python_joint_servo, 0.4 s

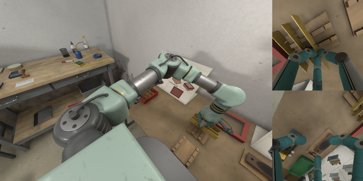R joints 92 43 -77 110 143 -129 105, 461 -203 1039, 0 0 -100, 98 17 0, 53, tips 0 -35 136, 30 18 136, -30 17 136. L joints 95 13 -107 85 122 -88 97, 526 28 906, 0 0 -100, -100 -1 0, 2, tips 0 10 147, 7 -5 147, -7 -5 147. Torso joints 370. Base. Head 52 43. Camera 78 64 1409, 45 57 -69, 79 -62 0
right.servo_j([1.610, 0.744, -1.341, 1.923, 2.499, -2.259, 1.834])
right.gripper.move(0.053)
right.move_thumb(0.000, -0.035, 0.136)
right.move_index(0.030, 0.018, 0.136)
right.move_middle(-0.030, 0.017, 0.136)
left.servo_j([1.657, 0.230, -1.871, 1.488, 2.127, -1.544, 1.693])
left.gripper.move(0.002)
left.move_thumb(0.000, 0.010, 0.147)
left.move_index(0.007, -0.005, 0.147)
left.move_middle(-0.007, -0.005, 0.147)
torso.move(0.370)
base.move(0.000, 0.000, 0.000)
head.move(0.905, 0.754)

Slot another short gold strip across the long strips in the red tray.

right.servo_j([1.609, 0.744, -1.341, 1.922, 2.499, -2.260, 1.834])
right.move_index(0.030, 0.017, 0.136)
right.move_middle(-0.030, 0.018, 0.136)
left.servo_j([1.717, 0.235, -1.860, 1.498, 2.199, -1.584, 1.701])
left.gripper.move(0.000)
left.move_thumb(0.000, 0.005, 0.145)
left.move_index(0.002, -0.001, 0.144)
left.move_middle(-0.003, -0.002, 0.144)
